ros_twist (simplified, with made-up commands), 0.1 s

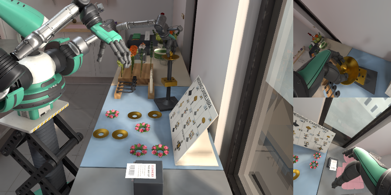R 452 -41 469, -1 0 -100, 100 0 -1, 96, tips 15 -12 123, 21 106 124, 4 106 125, -13 107 122, -28 104 102. L 524 528 343, 2 4 -100, -15 -99 -4, 38, tips 15 -20 124, 24 -73 125, 6 -73 125, -9 -40 64, -22 -39 59. Base. Camera 835 -762 743, -30 84 -46, 94 34 1

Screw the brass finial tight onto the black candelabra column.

right_twist: {linear: {x: 0.000, y: 0.000, z: 0.000}, angular: {x: 0.00, y: 0.00, z: 0.00}}
right_gripper: {position: 0.096}
right_thumb: {thumb_x: 0.000, thumb_y: 0.000, thumb_z: 0.000}
right_index: {index_x: 0.000, index_y: 0.000, index_z: 0.000}
right_middle: {middle_x: 0.000, middle_y: 0.000, middle_z: 0.000}
right_ring: {ring_x: 0.000, ring_y: 0.000, ring_z: 0.000}
right_little: {little_x: 0.000, little_y: 0.000, little_z: 0.000}
left_twist: {linear: {x: 0.007, y: -0.001, z: -0.006}, angular: {x: 0.01, y: 0.02, z: 0.18}}
left_gripper: {position: 0.038}
left_thumb: {thumb_x: 0.000, thumb_y: 0.000, thumb_z: 0.000}
left_index: {index_x: 0.000, index_y: 0.000, index_z: 0.000}
left_middle: {middle_x: 0.000, middle_y: 0.000, middle_z: 0.000}
left_ring: {ring_x: 0.000, ring_y: 0.000, ring_z: 0.000}
left_little: {little_x: 0.000, little_y: 0.000, little_z: 0.000}
cmd_vel: {linear: {x: 0.000, y: 0.000}, angular: {z: 0.00}}
